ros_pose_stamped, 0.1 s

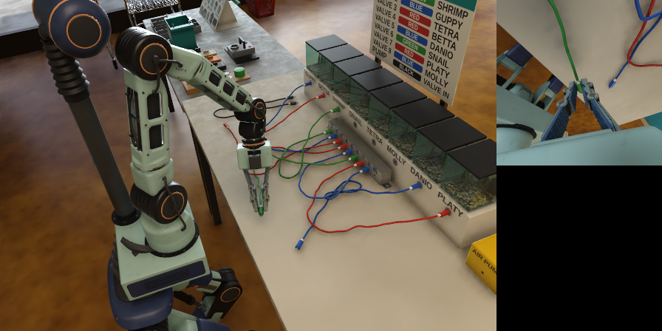R 295 26 88, -10 -32 -94, 95 -30 1, 13. Base. Camera 75 -794 929, 18 75 -63, 94 -32 -10
pose: {position: {x: 0.2954, y: 0.0258, z: 0.0879}, orientation: {x: 0.796, y: 0.581, z: -0.135, w: 0.103}}
gripper: {position: 0.0135}
base: {forward: 0.0000, left: 0.0000, turn_left: 0.000}

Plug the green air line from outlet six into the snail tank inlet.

pose: {position: {x: 0.2954, y: 0.0258, z: 0.1029}, orientation: {x: 0.796, y: 0.580, z: -0.138, w: 0.102}}
gripper: {position: 0.0000}
